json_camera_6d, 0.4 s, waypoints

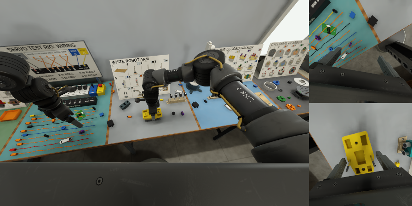R -16 65 705, 0 57 82, -15 -81 57, 90. L -405 77 516, 0 58 82, 78 51 -36, 110. Base. Head 0 55. Camera 1476, 0 -57 -82
{"right": {"position": [-0.016, 0.065, 0.705], "rotation": [-0.988, 0.128, -0.087, -0.154, -0.809, 0.568], "gripper": 0.090}, "left": {"position": [-0.405, 0.077, 0.516], "rotation": [0.624, -0.638, 0.452, 0.782, 0.510, -0.359], "gripper": 0.110}, "base": [0.000, 0.000, 0.000], "head": [0.001, 0.959]}

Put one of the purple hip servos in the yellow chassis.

{"right": {"position": [-0.016, 0.033, 0.660], "rotation": [-0.988, 0.128, -0.087, -0.155, -0.810, 0.566], "gripper": 0.090}, "left": {"position": [-0.405, 0.077, 0.515], "rotation": [0.624, -0.638, 0.452, 0.782, 0.511, -0.358], "gripper": 0.110}, "base": [0.000, 0.000, 0.000], "head": [0.002, 0.959]}
